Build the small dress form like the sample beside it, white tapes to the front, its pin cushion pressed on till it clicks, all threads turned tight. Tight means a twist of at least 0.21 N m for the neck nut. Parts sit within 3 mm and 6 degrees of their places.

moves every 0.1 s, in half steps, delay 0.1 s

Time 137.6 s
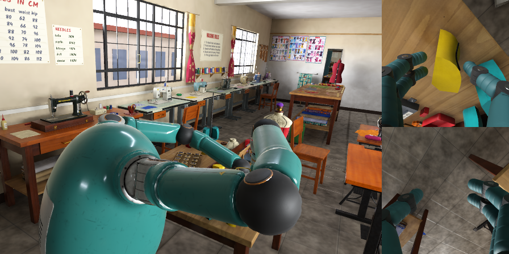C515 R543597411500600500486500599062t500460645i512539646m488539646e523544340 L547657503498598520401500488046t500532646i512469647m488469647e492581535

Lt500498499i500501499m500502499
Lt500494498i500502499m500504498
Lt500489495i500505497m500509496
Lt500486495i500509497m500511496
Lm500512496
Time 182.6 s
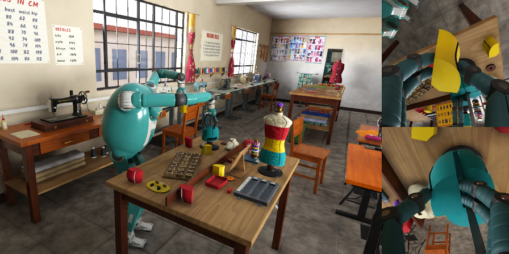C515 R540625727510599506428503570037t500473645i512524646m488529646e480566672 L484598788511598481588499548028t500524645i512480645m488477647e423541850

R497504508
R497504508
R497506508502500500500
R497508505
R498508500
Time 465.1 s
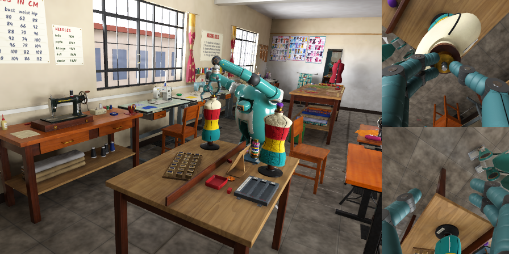C515 R540598857500600500600500506074t500454646i512545647m488545647e556542930 L542563741499600500400499490014t500514644i512484646m488483646e611533734

Ri500521499m500522499 Lt500510501i500491500m500492501
Lt500505500i500496500m500496500
Rt500495499
hold
hold
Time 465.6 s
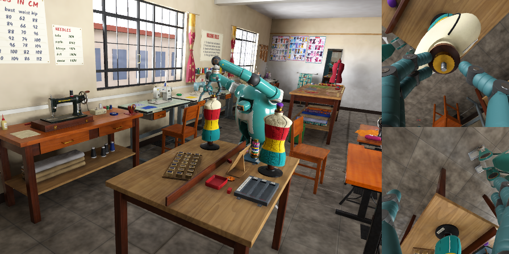C515 R540598857500600500600500506126t500427646i512574646m488574646e556542930 L542563741499600500401499490036t500528645i512474646m488474646e611533734

hold
hold
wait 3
L499504502501474498500
L499510502499432497500
R501498491496500499500 L499512502499402497500
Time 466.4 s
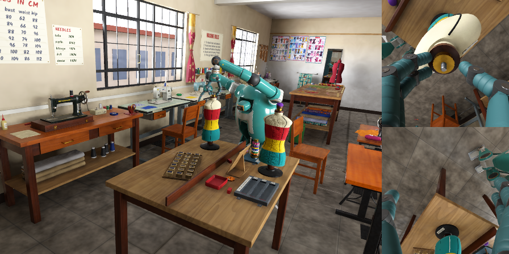C515 R540598857500600500600500506126t500425645i512574646m488575646e556542930 L542563741499600500402499482037t500528645i512474647m488474646e611533735

R501494474488500499500 L500508500500392500500e504496498
R503488449477500499500 L503502499500392500500e507492497
R504482426467500499500 L503500499500390500500
R504480408459500497500 L500502500500392500500
R505476395452498496500 L500500500500392500500
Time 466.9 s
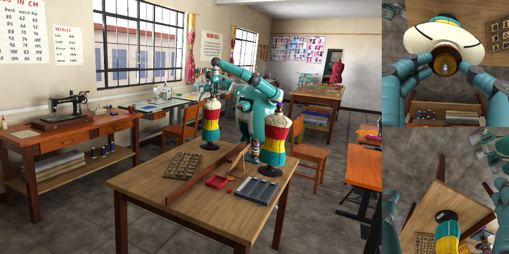C515 R541596846500599484600501506126t500425645i512574646m488575646e554542929 L542565741501600500459500409036t500528645i512474646m488474646e611533734

R505476388449498497500 L500502500500390500500e507490500
R507476386449500497500 L502502501500390500500
R505476388449500497500 L502500501500390500500
R505478388449498497500 L500500500500392500500t500499500
R507478386447498496500 L500500500500392500500e506490502
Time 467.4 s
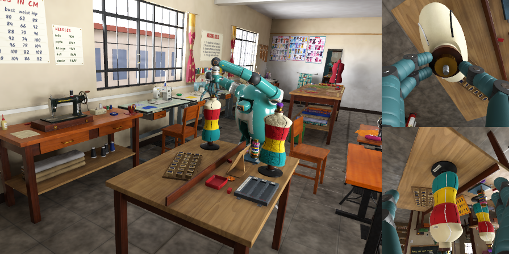C515 R542589816503582443600500506126t500425645i512574646m488575646e549542923 L543565741501600500556500417036t500528645i512474646m488474646e612531734

R507478386446500498500e463506458 L502500501500392500500
R504480397451500498500e466504451 L502498501500398500500
R505482410458500498500e466510451 L500500500500408500500
R503486420463500497500e465520452 L500502500500418500500
R504490426468500498500e462536448 L499502502500414500500
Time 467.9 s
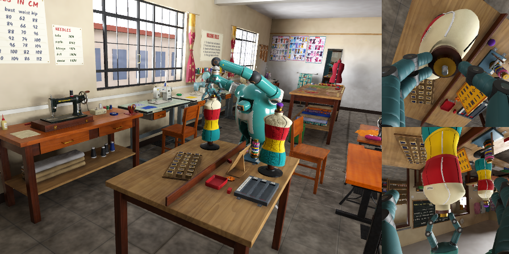C515 R544582786505549413600500506126t500425645i512574646m488575646e539544911 L543565741500600500600500498036t500527645i512474647m488474646e613529735

R505496431474498499500e460558452 L499502502500402500500
R504500440481500499500e466560453 L500500500500394500500m500500501
R501510448e473548451 L500500500500392500500
R502512451e479538449 L500502500500390500500
R502514451e481532449 L499502502500390500500
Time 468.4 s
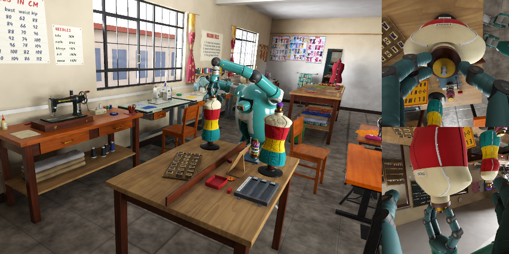C515 R545581768506531405600500507126t500425645i512574646m488575646e530556897 L542565742500600500563500578036t500527645i512473647m488474646e614527736

R502516451e484530448 L499502502501392498500
R504516452e486528449 L500502500501392498500i500502500
R503514456e490524454 L500502500500392500500
R503512463e493520459 L500502500500392500500
R502506475e498514474 L499502502500390500500i500503499
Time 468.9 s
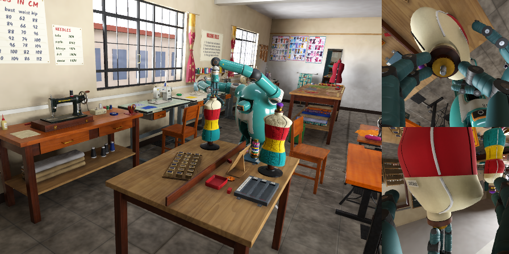C515 R546586755506531405600500507126t500425645i512574646m488575646e526563884 L542565742500600500467500594036t500527645i512473647m488474646e614524738

R499504490 L499502502500392500500
L499502502500424500500
L499502502500466500500
Li500500501
Li500499500
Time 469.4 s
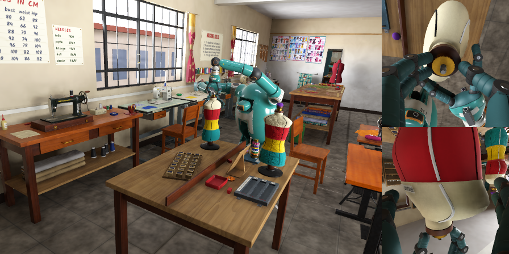C515 R546587752506531405600500506126t500425645i512574646m488575646e526565880 L542565742501600500411501546035t500527645i512475646m488474647e614523740

Li500499500
L500502500502502501500
Lt500499500i500501500m500501500
Lt500491500i500510500m500510500
Lt500489500i500511500m500512500
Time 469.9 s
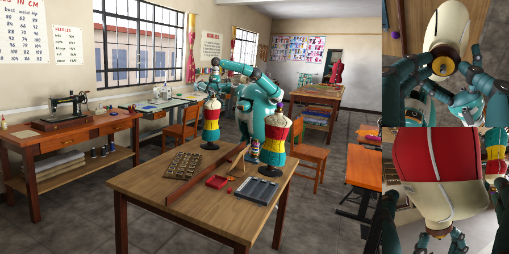C515 R546587752506531405600500506126t500425645i512574646m488575646e526565880 L542565742500600500411500546034t500526645i512475646m488474646e615523739

Lt500489500i500511500m500512500
Lt500497498i500502498m500503498
Lt500483492i500512495m500512495
Lt500472484i500521490m500521490
L500502500t500470483i500524489m500524489
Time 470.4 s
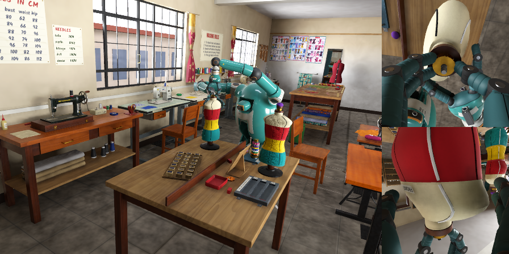C515 R546587752506531405600500506126t500425645i512574646m488575646e526565880 L542565742500600500411500546022t500519645i512481646m488480646e615523739

Lt500469483i500526489m500526489
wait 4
L500502500
hold
L500504500502500501500
hold
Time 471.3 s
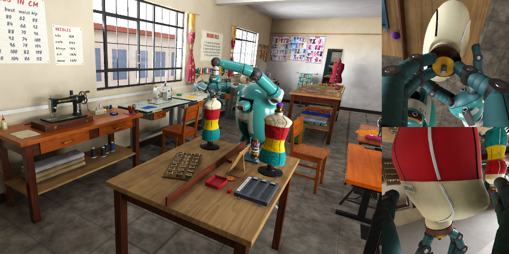C515 R546586752506531405600500506126t500425645i512574646m488575646e526565880 L542565742500600500411500546020t500518644i512482646m488481646e615523739

hold
L500504500500512500500
L500502500500544500500
L500502500501576503500
L500502500501588503500
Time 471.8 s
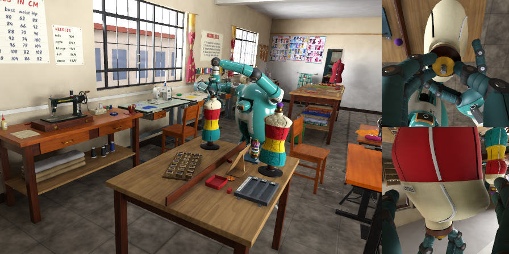C515 R546587752506531405600500506126t500425645i512574646m488575646e526565880 L542565742500600500423500564020t500518644i512481646m488481646e615523739

L500502500500592500500
L498502499500580500500
L498502499502556501500
L498500499502538501500
L498500499500532500500
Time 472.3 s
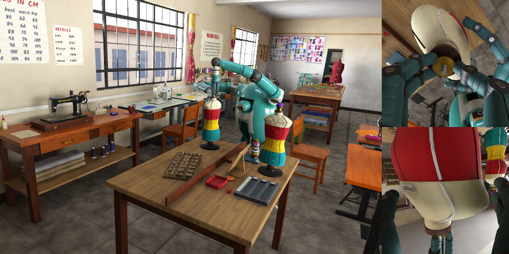C515 R546586752506531405600500507126t500425645i512574646m488575646e526565880 L542565742500600500480500598020t500518644i512482646m488481646e614526736

L498500499500530500500
L500500500500530500500
L500500500502530501500
L498500499502538501500
L498500499500560500500
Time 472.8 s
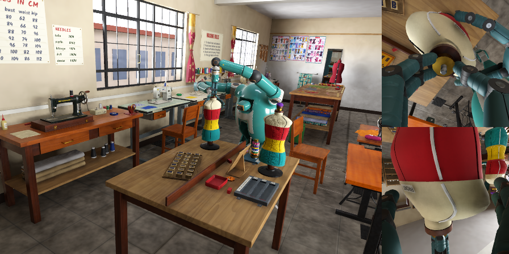C515 R546586752506531405600500506126t500425645i512574646m488575646e526565880 L543565742500600500508500600020t500518644i512482646m488481646e614527736

L500500500499578502500
L500500500499570502500
L501500498500548500500
L498500499500534500500
L498500499500530500500
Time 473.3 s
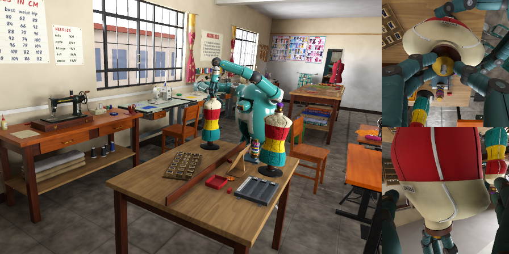C515 R546586752506531405600500506126t500425645i512574646m488575646e526565880 L543565742500600499559501581020t500518644i512482646m488481646e614529734

L500500500502530501500
L500500500500530500500
L500500500500530500500
L500500500500530500500
L500500500500530500500
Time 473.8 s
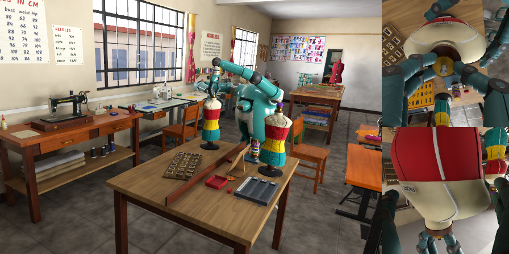C515 R546586752506531405600500506126t500425645i512574646m488575646e526565880 L543565742499600500579501562020t500518644i512482646m488481646e614529733

L500500500500530500500
L500500500500492500500
hold
hold
hold
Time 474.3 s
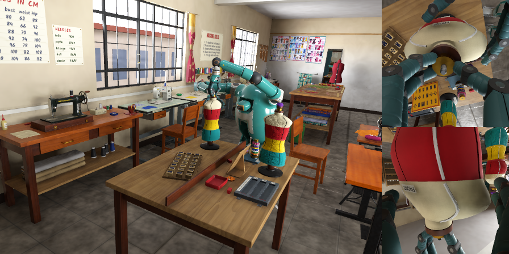C515 R546587752506531405600500506126t500425645i512574646m488575646e526565880 L543565742499600499582501557019t500518644i512482646m488481646e614530733

hold
Rt500507500i500493500m500493500
Rt500513500i500487500m500487500
Rt500512500i500488500m500488500
Rt500509500i500489500m500488500
Rt500507500i500489500m500488500
Rt500506500i500501500m500500501
Rt500498500i500499500m500499500
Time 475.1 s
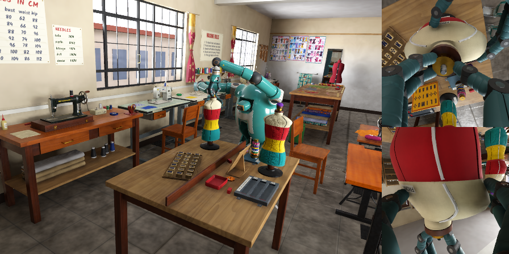C515 R546587752506531405600500507102t500440646i512559647m488559646e526565880 L543565742499600499582501557019t500518644i512482646m488481646e614530733

Rt500502502i500494501m500494501
Rt500508502i500488501m500487501
Rt500512502i500486501m500486501
Rt500513502i500484501m500484501
R498502499t500515501i500484501m500484501
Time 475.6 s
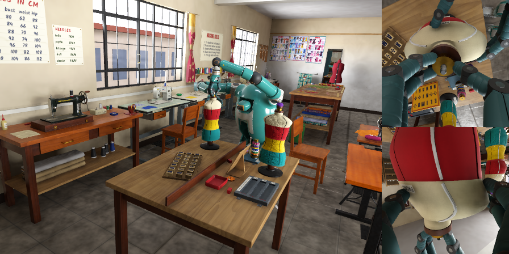C515 R546586752506531405600500507099t500441647i512557647m488557647e526565880 L543565742499600499582501557019t500518644i512481646m488481646e614530733

hold
R498502499t500514500
Rm500486500
R498502499
R498502499500500500500
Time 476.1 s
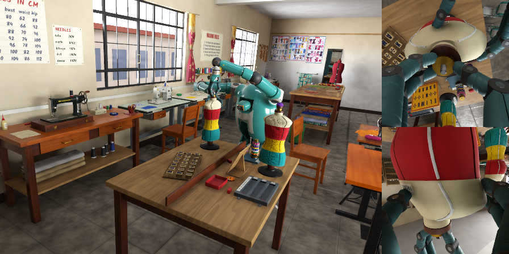C515 R546586753506531405600501506095t500443646i512555647m488555647e526566881 L543565742499600499582501558020t500518644i512481646m488481646e614530733

R498502499
hold
R498502499
R498502499500500500500
R500502500
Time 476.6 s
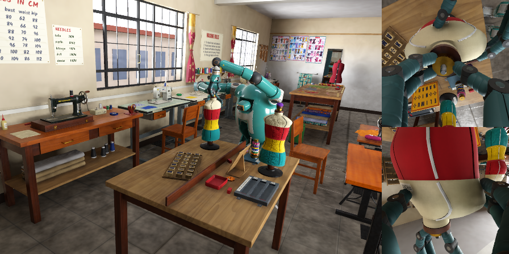C515 R547586753505531405600502506093t500444646i512554647m488554647e526566881 L543565742499600499582501558020t500518644i512481646m488481646e614530733

hold
R498504499
R498504499500500500500
hold
hold
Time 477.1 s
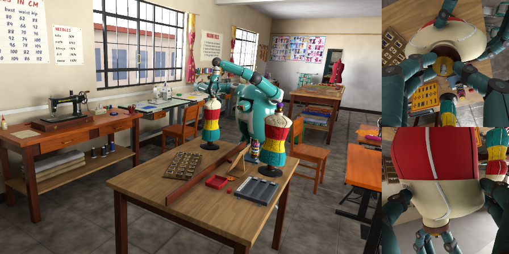C515 R547586753504530405600502505092t500444646i512553647m488553647e526567881 L543565742499600499582501558020t500518644i512481646m488481646e614530733

L500500500500512500500
L500500500500544500500
L500500500500576500500
L498500499498588499500
L498500499498590499500
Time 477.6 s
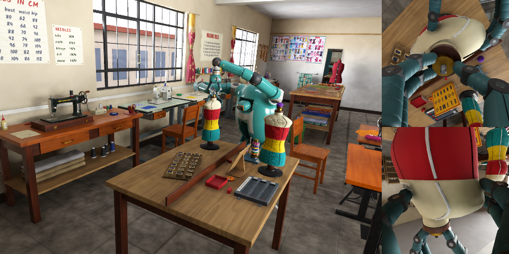C515 R547586753504530405600502505092t500444646i512553647m488553647e526567881 L543565742499600500597501523020t500518644i512481646m488481646e614531733

L500500500498590499500
L500500500500590500500
L500500500500590500500
L500500500498588499500
L500500500498570499500t500470484i500526488
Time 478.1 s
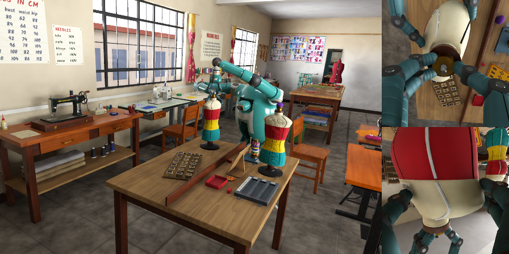C515 R547586753504530405600502505092t500444646i512553647m488553647e526567881 L543565741498600500583501444020t500518644i512481646m488481646e613534732

L500500500498548499500
L500500500500534500500
L500500500500532500500
R500500500500500500500 L500500500500490500500
hold
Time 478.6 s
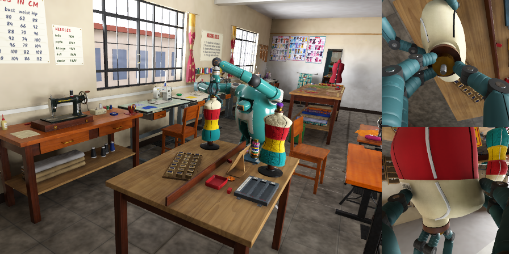C515 R547586753504530405600502505092t500444646i512553647m488553647e526567881 L543565741499600500557501418020t500518644i512482646m488481646e612535732

Rt500513501i500484500m500484500
Rt500516500
hold
R498500499500500500500
hold
hold
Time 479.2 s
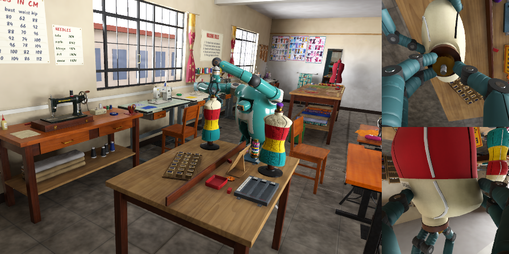C515 R547586753503530405600503504088t500446646i512551647m488551647e526568881 L543565741499600500564501424019t500518644i512482646m488481646e612535732

hold
Rt500509500i500490500m500491500 Lt500480491i500517493m500517494
Rt500502500i500498500m500498500 Lt500495498i500504499m500504499
Rt500499500i500501500m500501500 Lt500501500i500499500m500499500
Rt500498500i500502500m500502500 Lt500502500i500498500m500498500
Rt500496500i500503500m500503500 Lt500503500i500497500m500497500
Rt500494500i500505500m500505500 Lt500505500i500495500m500495500
Rt500488500i500515500m500515500 Lt500507500i500493500m500493500
Rt500489500i500512500m500513500 Lt500506500i500492500m500493500
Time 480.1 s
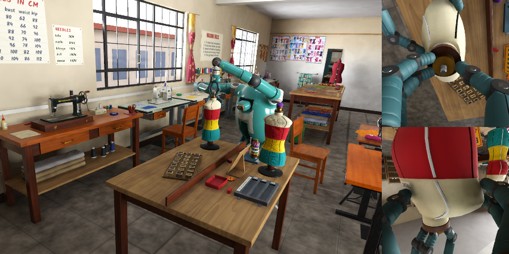C515 R547586753503530405600503504097t500442646i512556647m488555647e526568881 L543565741499600500565501424028t500523644i512478646m488477646e612535732

Rt500493499i500507499m500508499 Lt500504501i500493501m500493501
Li500497501
Li500500501m500499500
Li500502500m500502500
hold
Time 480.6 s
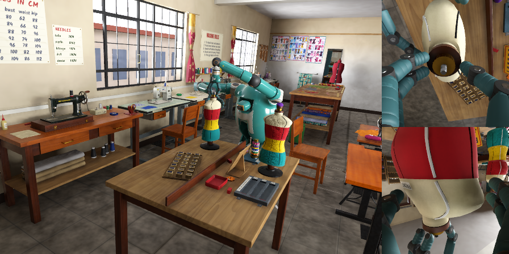C515 R547586753503530405600503505118t500432645i512567646m488567646e526567881 L543565741499600500565501424042t500529645i512471647m488470647e612535732

hold
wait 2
R501500506 L500494500
R497494522 L500478500e500480514
R495486543 L502458501500502500500t500506500i500494500m500495500e499466526
R494478566501498498500 L506444499500504500500t500508500i500493500m500493500
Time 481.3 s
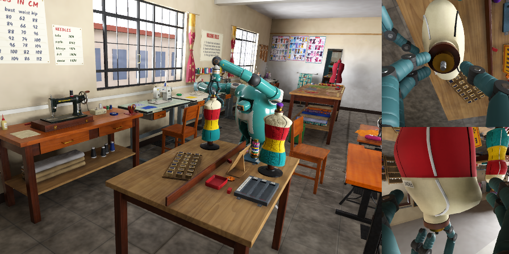C515 R547585756503530405600503504119t500432645i512567646m488567646e526567883 L543562741499600500565501424040t500529645i512472647m488472647e612533733

R494478580502500497500 L515442488500514500500
R494482588507506500500 L540448469498540499500t500503500e536462490
R497492587517512500500 L562468458498556499500t500501500i500498500e565460454
R498502585527522499500 L574506465500550500500e583476426
R499512584534528496500 L576542481500540500500e583500416
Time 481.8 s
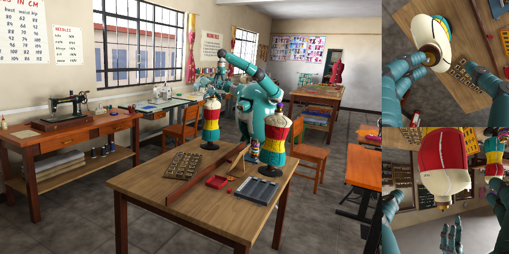C515 R545581779498539408600502498119t500432645i512567646m488567646e533554904 L553550735499600500539500408054t500536645i512465647m488465647e619523733

R498514571532526495500 L562546491501528498500
R497510551524518497500 L541532496501516498500
R498506532516512498500 L523522501501508498500
R497504527512510496500 L519520501500506500500
R499504526512510496500 L520522499500506500500
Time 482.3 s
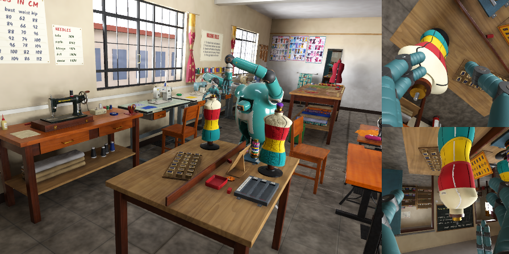C515 R544584794483558421598501480119t500432645i512567646m488567646e540546914 L565560733499600500520500402054t500536645i512465647m488465647e634525718

R499506526512510496500 L520522499500508500500
R497506527511510498500 L520520499500508500500
R497506527513510499500e497518505 L520520499500506500500e509506489
R497506529514512497500e486546500 L522522500501506498500e522506486
R497508544517516492500e488552504 L529534500500510500500
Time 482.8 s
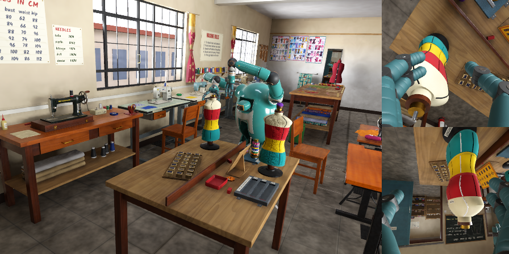C515 R544586802477567429596502471119t500432645i512567646m488567646e542546916 L571565733499600500514500401054t500536645i512465647m488465647e639528713

R496514555524520490500e489542502 L537552496501514498500
R497508558526522491500e496518502 L543546497500514500500
R496512570529526486500e508496513 L545558497500516500500
R492516591535534480500e521478519 L552580494500520500500
R490522609539540474500 L559598491500526500500
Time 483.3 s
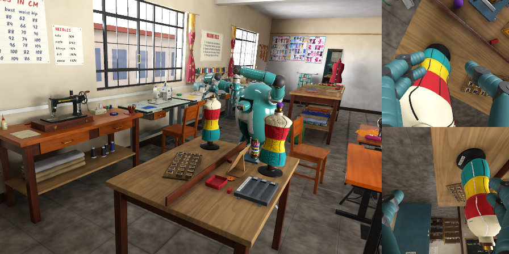C515 R543590819474584453588500452119t500432645i512567646m488567646e541554918 L582579732499600500500500400054t500536645i512465647m488465647e649532706

R490526616543542469500 L558610489501530498500
R489524613540542466500 L551610486501530498500
R489522606533540465500 L543612483500530500500
R489520591528534468500 L538614482500530500500
R493516568520524477500 L537618481500530500500
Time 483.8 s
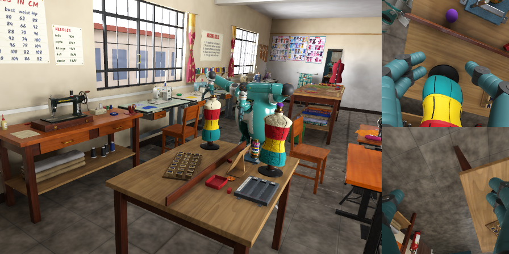C515 R540596850492599492564499423119t500432645i512567646m488567646e551547928 L596609729499600500473500404054t500536645i512465647m488465647e663545698

R497510541512516486500 L533618479500530500500
R498504518504508493500 L531614480500530500500e518542491
L529614481498528499500e513540492
L528604483498526499500e512540493
L524588485500522500500e511536495
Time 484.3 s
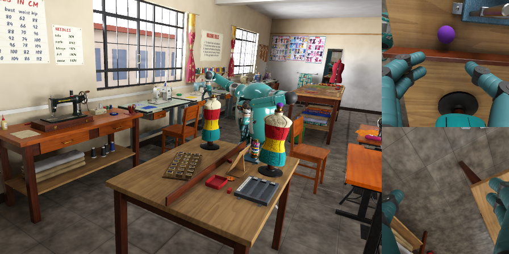C515 R540598858501600500556499417119t500432645i512567646m488567646e555545931 L605641723501600500447500415054t500536645i512465647m488465647e669558695

L518566488499516502500e507526497
R500500500 L512540493499510502500
L505516496
hold
hold
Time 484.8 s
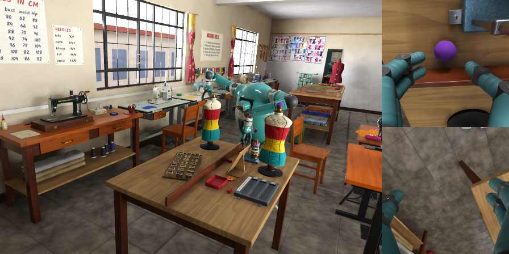C515 R540598858500600500556499417119t500432645i512567646m488567646e555545931 L608653721500600500438500421054t500536645i512465647m488465647e671564694

hold
L498516499
L499534497
L501542498501500498500
L501542498
L500538500
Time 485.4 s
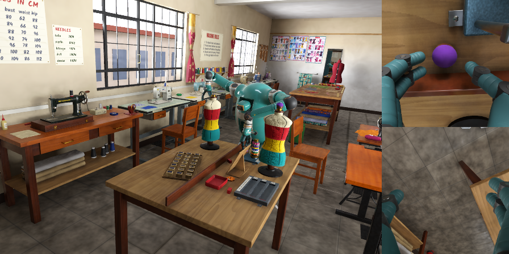C515 R540598858500600500556499417119t500432645i512567646m488567646e555545931 L609659721500600500438500421054t500536645i512465647m488465647e669567694

L500532500
L500518500
hold
hold
L500500500t500496500i500504500m500504500
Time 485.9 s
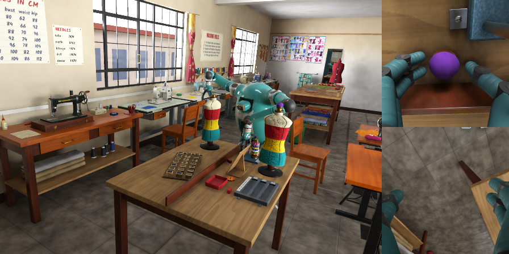C515 R540598858500600500556499417119t500432645i512567646m488567646e555545931 L609666721500600500438500421054t500536645i512465647m488465647e668571694

Lt500488500i500512500m500512500
Lt500488500i500512500m500512500
Lt500488500i500512500m500513500
Lt500496499i500503499m500503499
Lt500485494i500512496m500511496
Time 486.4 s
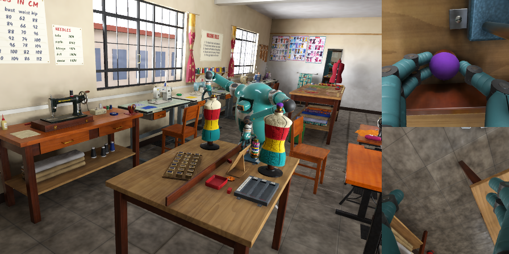C515 R540598858500600500556499417119t500432645i512567646m488567646e555545931 L609666721500600500438500421032t500525646i512475647m488476647e668571694

Lt500473487i500521492m500520492
Lt500467484i500526490m500525490
Lt500469485
Lt500469485i500527490m500526490
L500498500
L500486500
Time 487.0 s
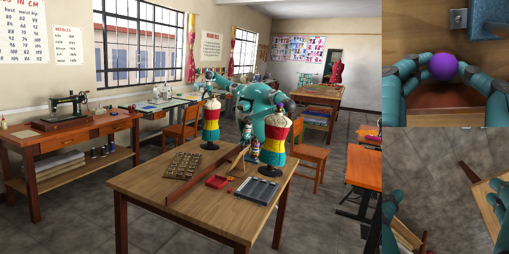C515 R540598858500600500556499417119t500432645i512567646m488567646e555545931 L609666721500600500438500421028t500522644i512476646m488477646e668571694

L500472500
L500458500
L500452500
L500458500
L502470501
